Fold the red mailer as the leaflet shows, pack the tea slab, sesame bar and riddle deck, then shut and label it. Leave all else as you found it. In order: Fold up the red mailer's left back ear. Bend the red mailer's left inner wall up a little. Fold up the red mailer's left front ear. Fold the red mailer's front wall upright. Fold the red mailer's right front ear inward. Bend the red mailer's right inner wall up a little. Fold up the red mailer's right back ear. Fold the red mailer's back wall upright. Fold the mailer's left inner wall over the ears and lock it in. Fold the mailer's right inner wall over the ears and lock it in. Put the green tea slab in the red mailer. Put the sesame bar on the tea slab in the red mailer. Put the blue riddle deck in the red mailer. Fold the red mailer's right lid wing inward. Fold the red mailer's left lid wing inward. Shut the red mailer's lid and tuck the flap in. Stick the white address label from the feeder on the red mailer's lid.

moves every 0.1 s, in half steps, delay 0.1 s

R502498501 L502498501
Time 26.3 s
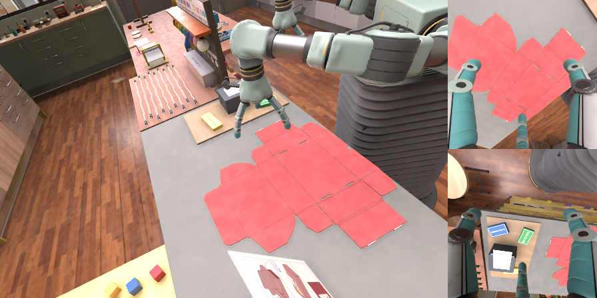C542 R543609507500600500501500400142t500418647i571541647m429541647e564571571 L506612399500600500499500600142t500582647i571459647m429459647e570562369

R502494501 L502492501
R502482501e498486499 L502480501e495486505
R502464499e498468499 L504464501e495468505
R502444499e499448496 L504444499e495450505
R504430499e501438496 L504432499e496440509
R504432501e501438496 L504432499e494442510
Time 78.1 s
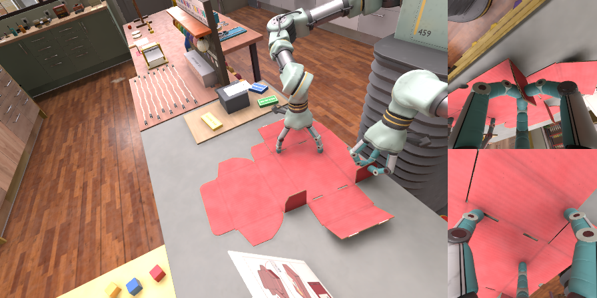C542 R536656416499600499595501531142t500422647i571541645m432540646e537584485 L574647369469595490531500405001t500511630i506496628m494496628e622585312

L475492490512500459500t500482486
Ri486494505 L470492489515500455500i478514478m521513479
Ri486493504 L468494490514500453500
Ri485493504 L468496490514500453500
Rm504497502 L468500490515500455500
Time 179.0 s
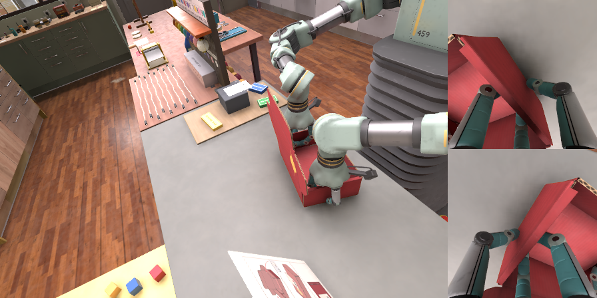C542 R535651410499600500512500401004t500487643i506506642m496506641e539593480 L544654356500600501513501401009t500517645i508493643m493493644e605575326

Rt500524484i474482476m523483478 L498488501t500511501i513495502m486494502
Rt500525484i474482475m524482477 L500488500t500510501i516494503m483493502
Rt500526483i473482474m524482476 L500488500t500504501i510496502m489496502
Rt500526482i472481473m525482475 L502470501t500502500i506497501
L507436502500498500500m498499501
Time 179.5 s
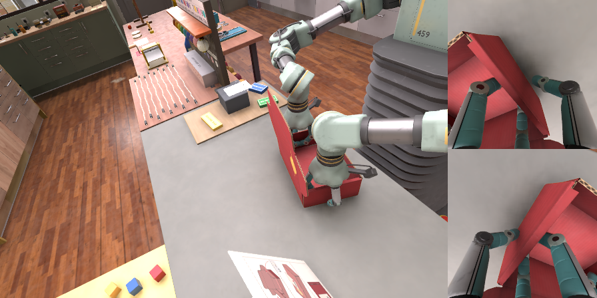C542 R535651410499600500512500401003t500487643i506506642m496506641e539593480 L543652355500600501513501401037t500527646i522487646m477486646e605574326

L514408507498506501500t500503500i503498500m497498500
L522394513499518502500
L529410523499538502500t500505500i504498500m496498500
L534436532499556502500
L537462538499568502500t500506500i505497500m496497500
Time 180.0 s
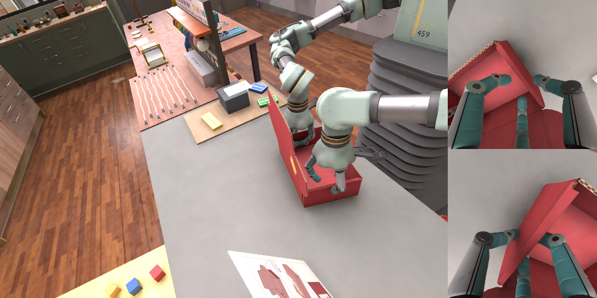C542 R535651410499600500512500401003t500487643i506506642m496507641e539593480 L546636357499600500506500400045t500531646i526485646m473484646e607564324

L538478541497576503500
L538482541497578503500t500505500i505497500m495497500
L539486543494578502500
L538486541494578502500t500505500i505497500m495497500e500472506
L537488544494578502500m496498500e500472506
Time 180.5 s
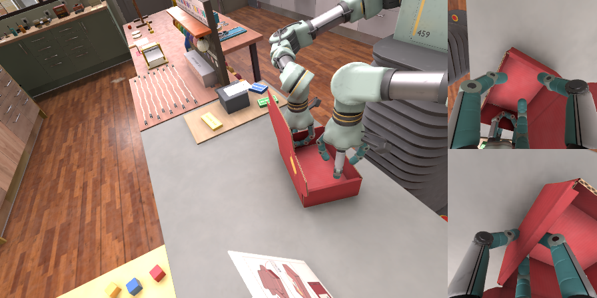C542 R535651410499600500512500401003t500487643i506506642m496507641e539593480 L553631365497600499457497410059t500538646i532481646m468481646e609558323

L537488546497578503500t500505500i505497500m495497500
L538490548497578503500
L539492552497578505500t500505500i505497500m495497500
L537492554497578505500
L539496558498578507500t500506500i505497500m495497500
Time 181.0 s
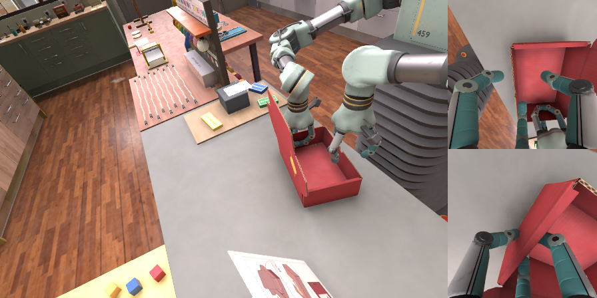C542 R535651410499600500512500401003t500487643i506506642m496507641e539593480 L560629374493600498416493446072t500544646i538478646m462478646e609553324

L537498560500578506500
L538502564500576508500t500506500i505497500m495498500
L539502566500576508500
L534506574499574511500t500505500i505497500m495497500
L525510584499572511500
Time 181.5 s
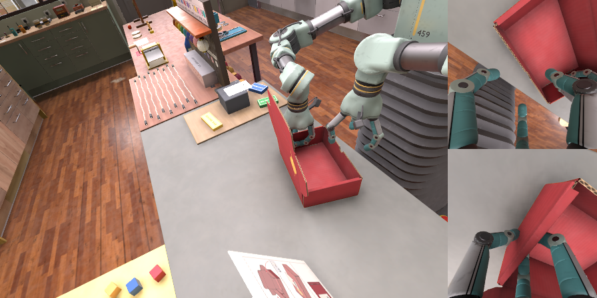C542 R535651410499600500512500401003t500487643i506506642m496507641e539593480 L567629386488599502401488497087t500552646i545474646m456475647e607551326

L505518596499558511500t500505500i505498500m495497500
L482526602500538506500
L472524588i502499500
L478518558
L490506525500502500500
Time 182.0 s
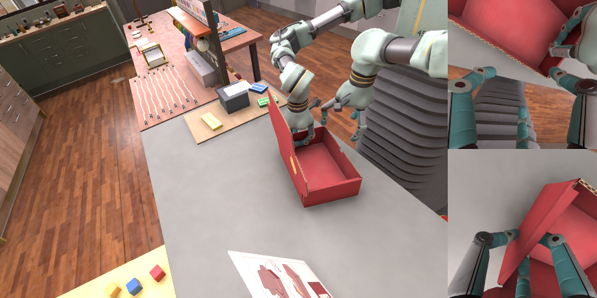C542 R535651410499600500512500401003t500487643i506506642m496507641e539593480 L567633404484599506407483533099t500558646i550472646m450471647e598553337

Rm525481475
L502498499
hold
L500502500
L495518504
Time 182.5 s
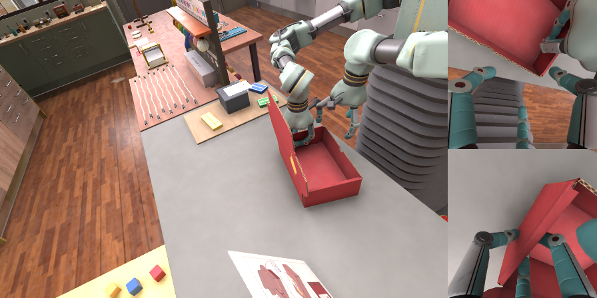C542 R535651410499600500512500401003t500487643i506506642m496507641e539593480 L566634407484599506407483534099t500558646i550471646m450471647e596554340

L491536506
L493544506
L497538503e493524504
L499532498
Rt500524485i475482476m523482478 L503526495
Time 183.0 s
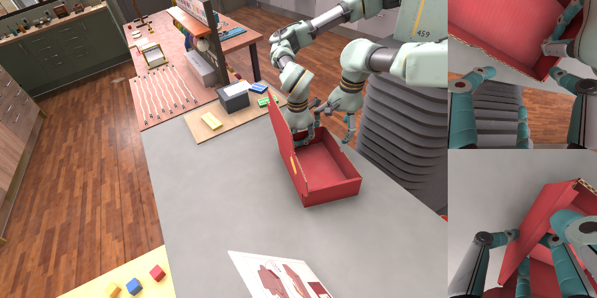C542 R535651410499600500512500401003t500488643i506506642m496507641e539593480 L565640408484599506407483534099t500558646i550471646m450471647e594558341

Rt500520488i479485481m519485483 L502532493
Rt500518490i482486484m516486486 L502540491t500500501
Rt500516492i484487487m514488489 L501544489t500499502
Rt500514493i485488489m513488490 L501550489495498491500
Rt500513493i486489489m512489490 L501556487
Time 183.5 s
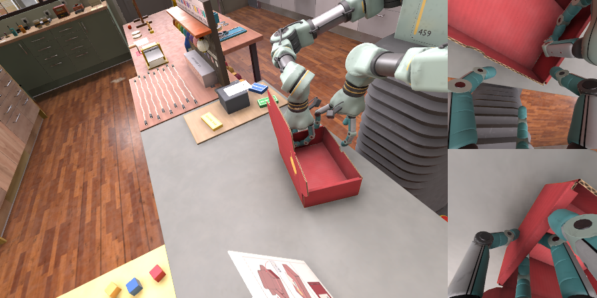C542 R535651411499600500512500401004t500487643i506507642m496507641e539593480 L565642408479597509409477534100t500559645i550471646m450471647e595560340

Rt500511494i488489490m510489491 L501558487t500498503
Rt500510496i490490492m509490493 L501556489t500494503
Rt500509496i491491492m508491493 Lt500489503
Rt500509496i491492493m507492494 Lt500484503
Rt500508496i492492494m506493495 Lt500481504
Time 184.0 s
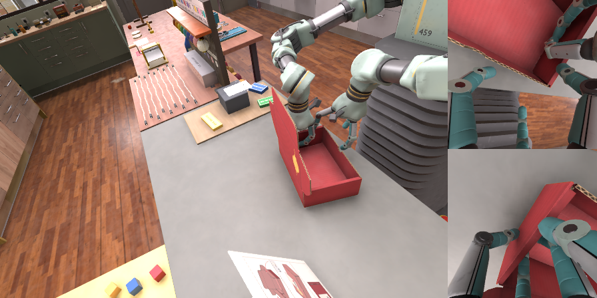C542 R535652411499600501512501401005t500487644i506507643m495507642e539593480 L564644407473596511411471534107t500570645i550471646m450471647e596563338

Rt500508497i493493495m505493496 Lt500479504
Rt500507497i494493495 L504544491t500477503
Rm505494496 Lt500475503
Lt500473503
Rt500507497i495494496m504495497 Lt500471502
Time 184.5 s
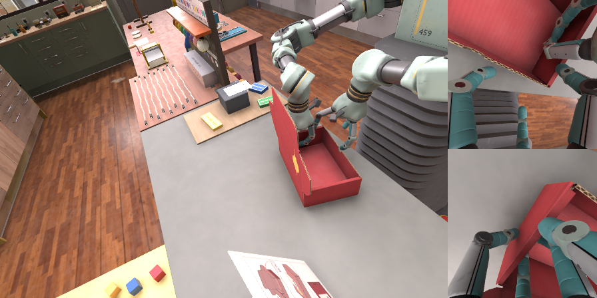C542 R535652410499600501512501401005t500486644i506507643m494507642e539593480 L564644407472595511411470534106t500568645i550471646m450471647e596563337

Rt500506497 Lt500470502
Ri496494496 L506536492t500469501
L507520496t500467501
Rt500508498i494493496m505494497 L508502498t500466501
Rt500509497i492492495m507493496 L509488502t500467500
Rt500510496i491491494m507492495 L513474501t500469499
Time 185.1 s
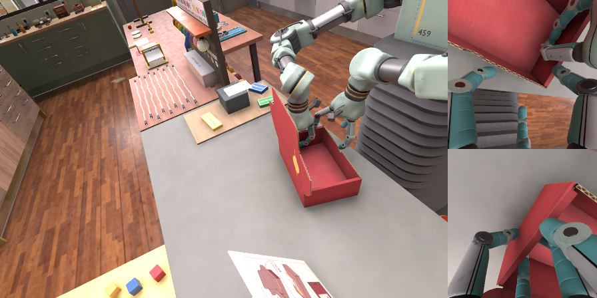C542 R535652410499600500512501401006t500486644i507507643m495507642e539593480 L563643407474596510410472534102t500562647i550471646m450471647e596562338

Rt500508496i493493495m505494496 L515464500
Rt500504498i496496497m502497498 L522450484494498487500t500498498i496502500m503502500
R504502501499498498500t500501500i500501500m500501500 L532428456498498492500t500516500i499501500m502501500
R504500501t500499500i501501500m499501500 L547424421500488494500i497502500m503502500
R504498499t500497500i502501500m498501500 L552432393502472493500t500509500m502501500
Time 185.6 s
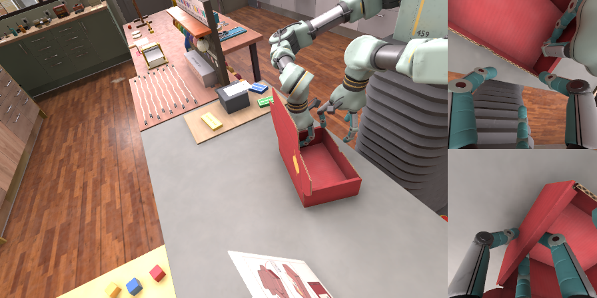C542 R535652411499600500512501401007t500486645i507508643m495508642e539593480 L566635405483598507408481533088t500544647i548472646m451472647e597555338

R505496496t500499500i501499500m499499500 L548450377503452489500t500501499i497502500m504502500e591472401
R505494496498496501500t500498500i502500500m498500500 L541466369507434486500e595484408
Rt500491500i509504501m490504502 L534480366506420484500t500499500m502501500e595498414
R504492499t500488501i511505502m488504503 L530486365506412484500t500491499i488507499m511507499e594506420
R504472501500498500500t500491501i511504502m488504503 L528488366504410482500t500497500i497501500m503502500
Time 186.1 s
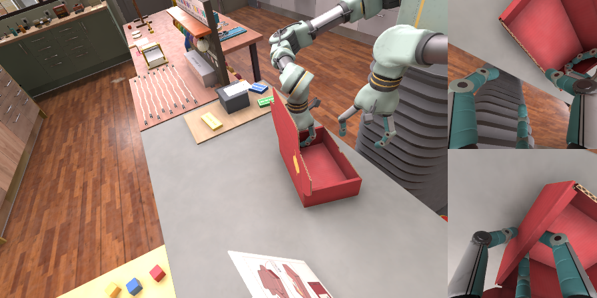C542 R535652410500600500514500401015t500481645i511509644m491509643e539593480 L575625382488599505401488501088t500551646i545474646m455474647e615548320

R508436500t500495501i509503502m490503502 L528488366502408483500t500491499i489506499m511506499
R513406509t500497501i508503502m492503502 L528488366500410484500t500483498i480511496m520511496
R518388522m494502501 L528488368498410486500t500497500i495503500m505503500
R523394554t500496500i505502500m495502501 L528488368498410486500t500503501i504497501m496498501
R527412590t500497500i503501500 L528488368496408486500m490494502
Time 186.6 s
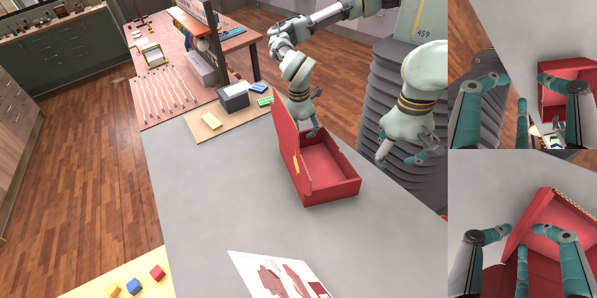C542 R537640411500600500514500401041t500471647i525515647m476514646e537586481 L580623354497600502419499442050t500536645i527484644m473484644e634550307

R527430623t500496500i503502500m496502500 L524490390495424489500
R528442642500496500500t500498500i502501500 L515492432496450493500
R527450638499478498500t500497500i503502500m497502500 L507494471
R523462622501450498500
R518474599501424498500t500497500i503502500m497502500
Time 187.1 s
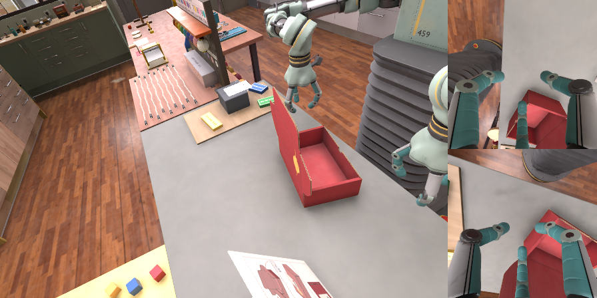C542 R542625433499600500517500401051t500466647i529517646m471517646e538577502 L585622334503600501454502411069t500543646i537478646m463479646e645551302

R515484577502408499500
R512490559502402499500t500497500i503501500m497502500
R509494547502400499500i502501500m498501500
R507496542500400500500t500497500i503501500m497501500
R507498540500400500500i502501500m498501500
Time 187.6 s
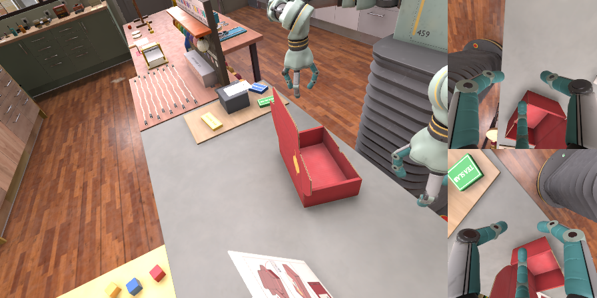C542 R544622449500600500569500428059t500462647i533519647m467519646e542570518 L585622334503600501454502411069t500543646i537478646m463478646e645551302

R506500538500400500500t500497500i503502500m497502500
R506500536500400500500
R506500536500400500500t500497500i503502500m497502500
R505500534500400500500
R505500534500400500500t500497500i503502500m497501500
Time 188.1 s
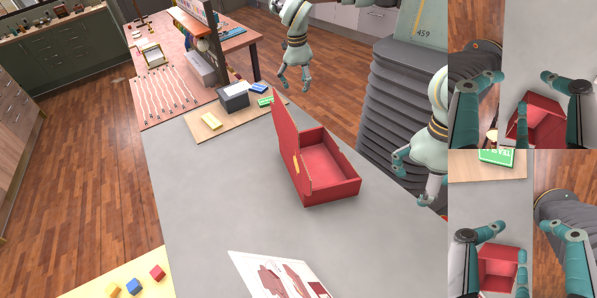C542 R545622456500600500599500489067t500459647i536521647m464521646e545566526 L585622334503600501454502411069t500543646i537478646m463478646e645551302

R505500534502400499500m498501500
R506500536502400499500t500496500i503502500m497502500
R506500536500400500500i502501500
R505500534500400500500t500497500i503502500m497502500
R507498533499400498500t500498500i502501500
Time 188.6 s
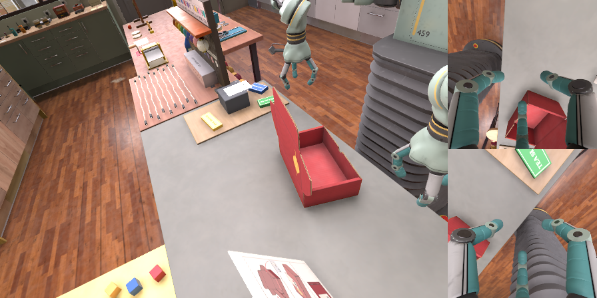C542 R545622463500600500584500555075t500454647i539523647m461523646e549563533 L585622334503600501454502411069t500543646i537478646m463478646e645551302

R505498528500416500500
R503498518500446500500
hold
hold
R502498501
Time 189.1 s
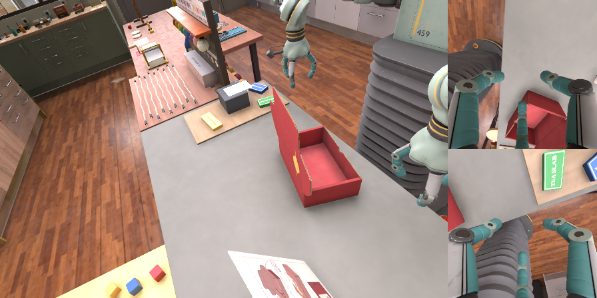C542 R546623468500600500546500589079t500452647i541524646m459524646e552562538 L585622335503600501454502411069t500543646i537478646m463478646e645551302

hold
B501499501
B506492506
B515480516
L497498503 B524468526
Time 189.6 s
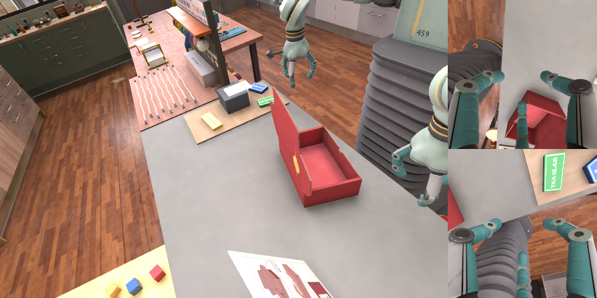C542 R545622467499600500545500589079t500452647i541524646m459524646e551562538 L585622334503600501455502411069t500543646i537478646m463478646e644551303

B529462531
B528464529
B521473522
L514496496500500500500 B510487511
hold
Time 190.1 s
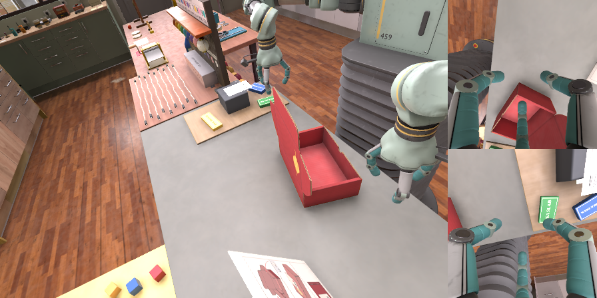C542 R521624468501600500537500593079t500452647i541524646m459524646e525562537 L573622339504600500463502407069t500543646i537478646m463478646e639551311

L523496492
hold
hold
hold
hold
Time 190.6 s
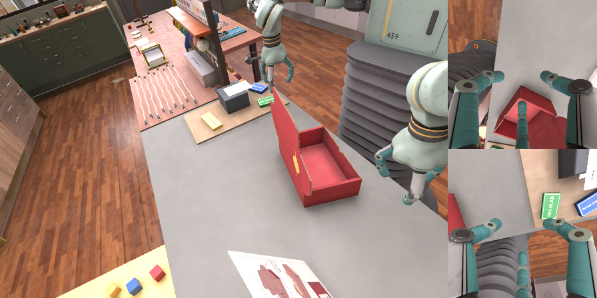C542 R525622466499600500537500593079t500452647i541524646m459524646e524562536 L577622337503600501463502407069t500543646i537478646m463478646e639551311

hold
hold
hold
hold
hold
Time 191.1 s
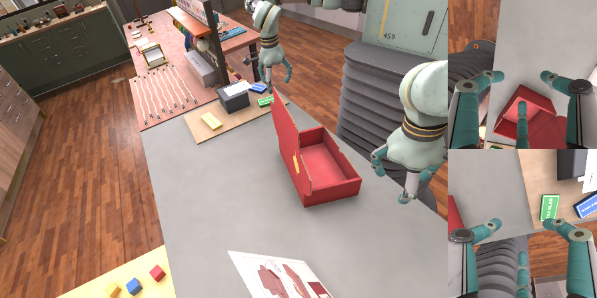C542 R524622466500600500537500593079t500452647i541524646m459524646e524562537 L576622337504600501463502407069t500543646i537478646m463478646e639551311

hold
R493510541t500501500i499499500m501499500
R487520580
R481534613t500505500i494497500m506496500
R482546617500498500500t500501500i499500500m501500500
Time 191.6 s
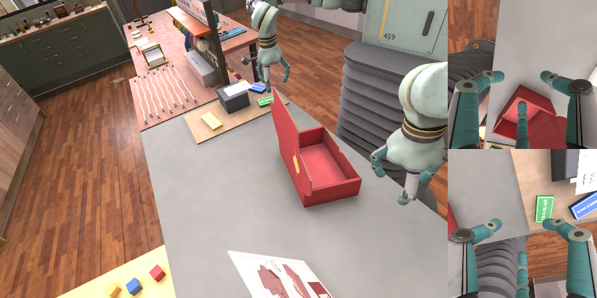C542 R522625473500600500537500593078t500453647i540523647m460523646e526563541 L576622337504600501463502407069t500543646i537478646m463478646e638551311

R485570591
R491590558i502501500m498501500
R495576528
hold
hold
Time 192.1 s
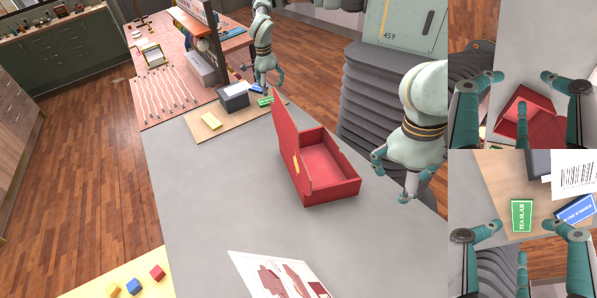C542 R519639488500600500536500593075t500454647i539523647m461523646e536569555 L576622338504600501463502407069t500543646i537478646m463478646e638551311

hold
hold
hold
R502498499
hold
hold
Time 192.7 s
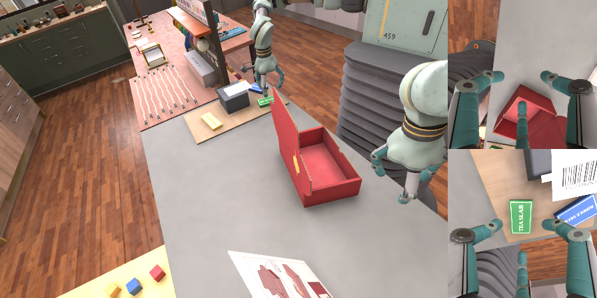C542 R520640488500600500536500593076t500454647i539523647m460523646e537570555 L576622337504600501463502407069t500543646i537478646m463478646e638551311

R502500499
hold
hold
hold
R500518500
R499540498
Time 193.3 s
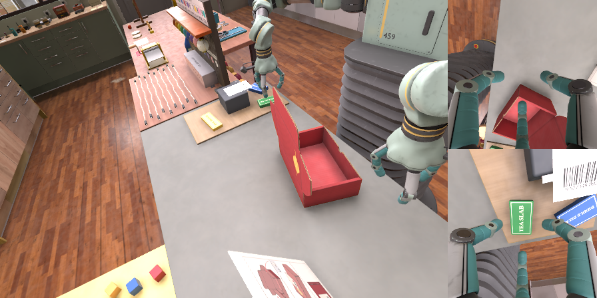C542 R519640488500600500536500593076t500454647i539523647m460523646e537570555 L576622337504600501463502407069t500543646i537478646m463478646e638551311

R499558498
R501562498
R502556499
R502548499
R502530501
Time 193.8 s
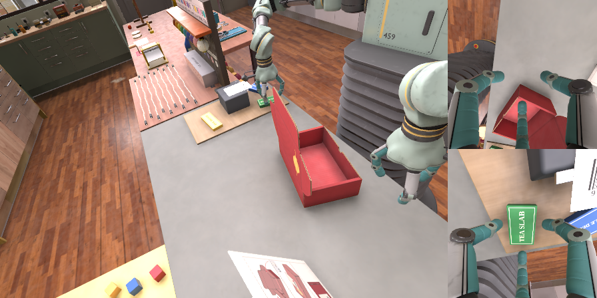C542 R519650487500600500536500593076t500454647i539523647m460523646e535573553 L576622337504600501463502407069t500543646i537478646m463478646e638551311

hold
hold
R502500499t500504500i497498500m504498500
Rt500512500i490494500m510494500
Rt500512500
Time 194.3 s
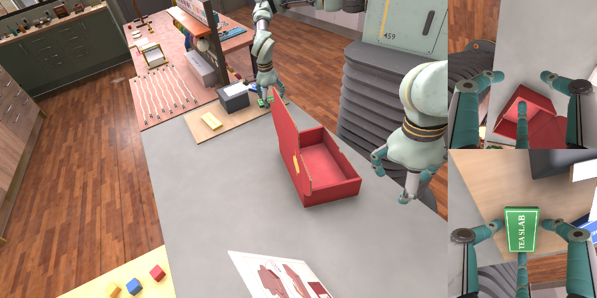C542 R519654487500600500536500593073t500456647i539522646m461522646e535575553 L576622337504600501463502407069t500543646i537478646m463478646e638551311

Rt500507500i493496500m507496500
Rt500503499i496498499m504498499
Rt500506498i492495498m508495498
Rt500509498i489493497m511494497
Rt500508498
Rt500509498i489492497m509495498
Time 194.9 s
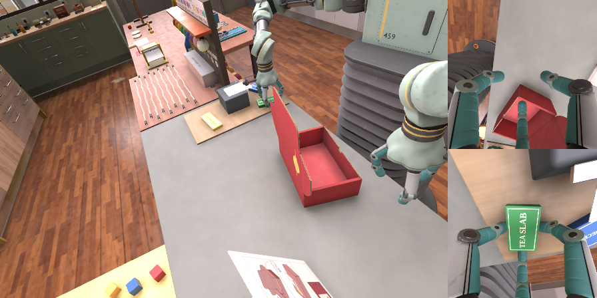C542 R519654487500600500536500593056t500464646i532519646m470518646e535575553 L576622337504600501463502407069t500543646i537478646m463478646e638551311

Rt500509498
Rm508495498
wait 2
R502472501
R504440499
R504396493
R510370483500494500500e498456499 Le494500502
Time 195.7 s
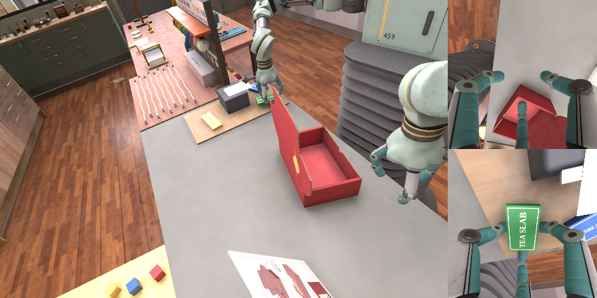C542 R519650487500600500536500593055t500465646i531519646m470518646e535574553 L576622337504600501463502407069t500543646i537478646m463478646e638551311

R514370461500472500500e479452475
R518388437499446498500i490491497e459450449
R519424418501424498500
R520454407501412498500
R522476407500408500500
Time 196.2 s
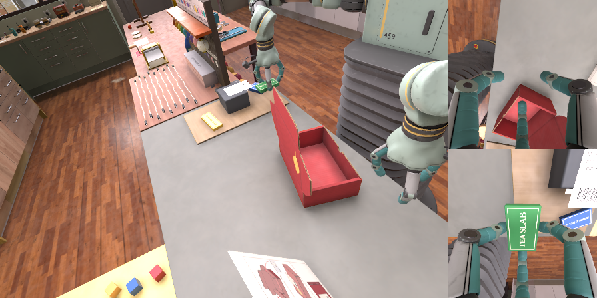C542 R522628477500600500508500600055t500464646i532518646m470517646e531565548 L576622337504600501463502407069t500543646i537478646m463478646e638551311

R527488408500406500500
R532492413498406501500
R537496415500404500500
R543498414498406501500
R548500410500406500500i490491497m507494498
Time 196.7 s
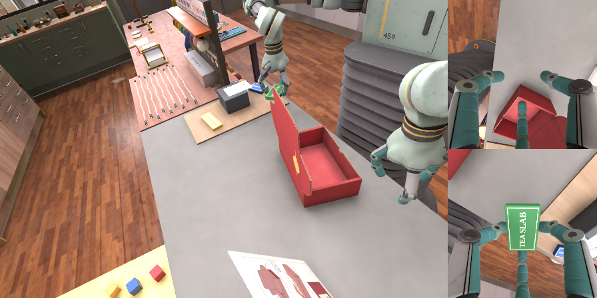C542 R527626459500600500446500584055t500464646i532518646m470517646e521561530 L576622337504600501463502407069t500543646i537478646m463478646e639551311

R554504394499412498500
R556506379499418498500
R555506361499440498500
R550506350498462501500
R544506343498482501500
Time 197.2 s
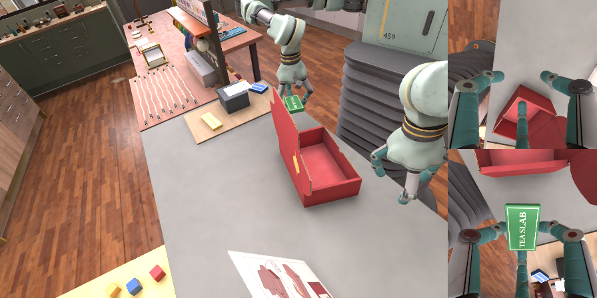C542 R538627436500600501409500542055t500464647i532518646m470517646e513558504 L576622337504600501463502407069t500543646i537478646m463478646e639551311

R536510341t500510497i490490497m506495498
R523514340
R511516342
R498520341
R491520351
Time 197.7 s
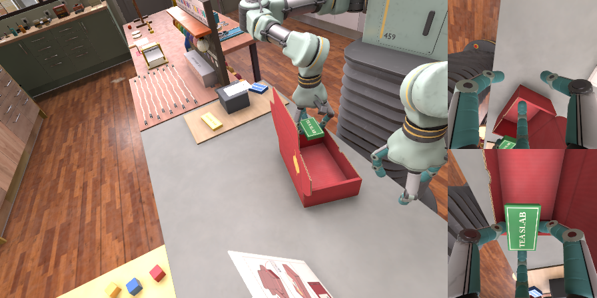C542 R543630403500600501407500537055t500464646i532518646m470517646e515560470 L576622337504600501463502407069t500543646i537478646m463478646e639551311

R490516393
hold
R498500484
hold
Rm505496499
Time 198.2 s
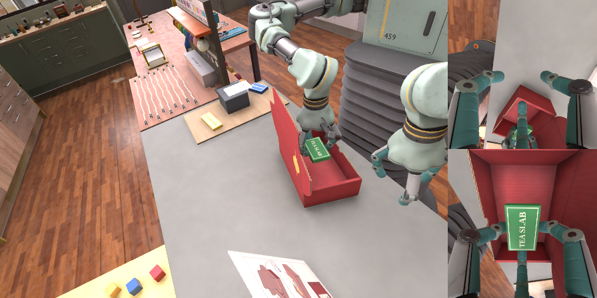C542 R542633386500600500407500537055t500464646i532518646m470517646e521562453 L576622337504600501463502407069t500543646i537478646m463478646e639551311

hold
R501498502
hold
R499498504
hold
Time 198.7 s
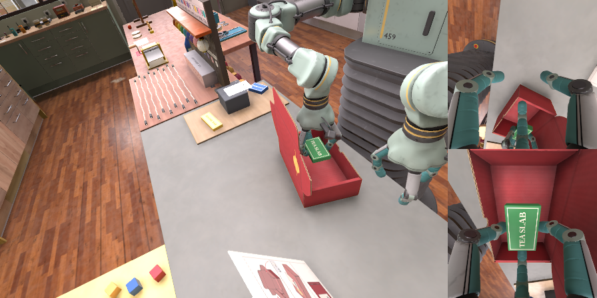C542 R542633386500600500407500537055t500464646i532518646m470517646e521562453 L576622337504600501463502407069t500543646i537478646m463478646e639551311

hold
hold
hold
R501526504
R501554504
R501580504
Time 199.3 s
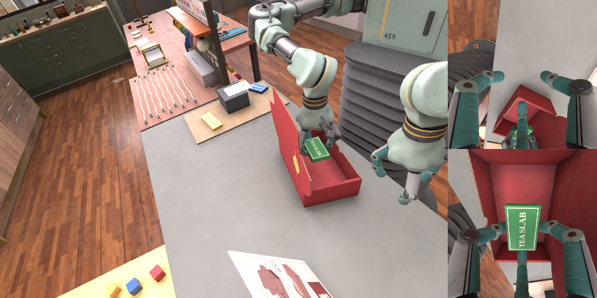C542 R542633386500600500407500537055t500464646i532518646m470517646e521562453 L576622337504600501463502407069t500543646i537478646m463478646e639551311

R499586502
R499582502
R499574504
R501558504
R501542504t500507498i493492497m503497499
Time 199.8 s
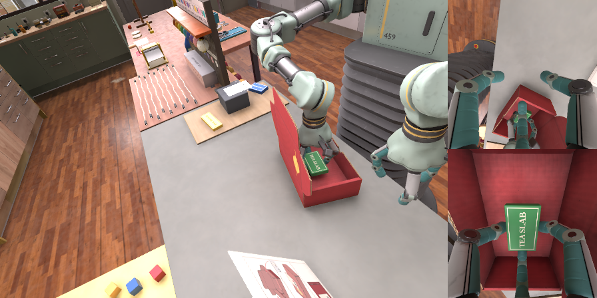C542 R541650386500600500407500537055t500464646i532518646m470517646e522573452 L576622337504600501463502407069t500543646i537478646m463478646e639551311

R501526504t500502500i498497500m501499500
Rt500499500i501500500m499500500
R501502502t500498500i502501500m498501500
Rt500497500i503502500m497502500
Rt500496500i504502500m496503500
